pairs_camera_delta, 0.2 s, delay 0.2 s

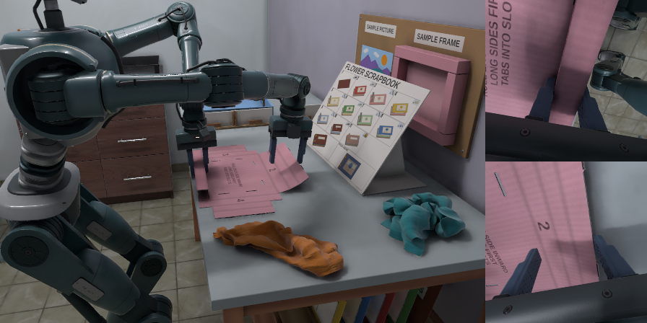R 123 -8 1121, -8 91 40, 98 0 18, 71. L -127 21 1159, 5 91 41, -98 12 -15, 29. Base. Camera 503, -2 -91 -41

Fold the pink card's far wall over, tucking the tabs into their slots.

R: position x=-29 y=-32 z=-20 rotation rx=-1.1 ry=-3.5 rz=+6.8 grip=-1 | L: position x=+1 y=+11 z=+7 rotation rx=+0.0 ry=-1.0 rz=+0.4 grip=-5 | base forward=+0 left=+0 turn_left=+0.0
